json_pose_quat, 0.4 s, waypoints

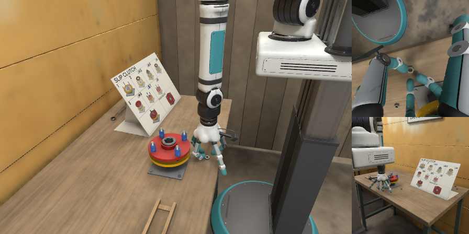R 299 275 19, 0 0 -100, 93 36 0, 26, tips 0 -21 132, 112 -37 129, 12 17 132, -12 17 132, -112 -37 129. Base. Camera 189 940 591, 28 -81 -51, -95 -30 -4
{"arm": {"position": [0.299, 0.275, 0.019], "rotation": [0.000, -0.567, -0.824, 0.001], "gripper": 0.026, "thumb": [0.000, -0.021, 0.132], "index": [0.112, -0.037, 0.129], "middle": [0.012, 0.017, 0.132], "ring": [-0.012, 0.017, 0.132], "little": [-0.112, -0.037, 0.129]}, "base": [0.000, 0.000, 0.000]}

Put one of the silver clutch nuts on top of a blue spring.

{"arm": {"position": [0.299, 0.274, -0.001], "rotation": [0.001, -0.568, -0.823, 0.001], "index": [0.113, -0.036, 0.129], "middle": [0.013, 0.017, 0.132], "ring": [-0.013, 0.017, 0.133], "little": [-0.113, -0.037, 0.129]}}
